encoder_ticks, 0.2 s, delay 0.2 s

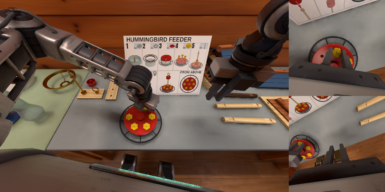R joints 117 52 -104 125 -73 87 -109, 345 -180 197, -1 0 -100, -1 -100 0, 19. L joints 96 26 -109 124 -108 71 -97, 347 45 63, 20 -7 -98, -33 -94 0, 27. Torso joints 359. Base. Head 10 52. Camera 114 13 445, 61 10 -78, 17 -99 0
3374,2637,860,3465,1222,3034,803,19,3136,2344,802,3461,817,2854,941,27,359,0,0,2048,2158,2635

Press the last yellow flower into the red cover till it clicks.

3373,2637,860,3466,1221,3034,803,19,3144,2346,809,3467,828,2860,940,39,359,0,0,2048,2157,2634
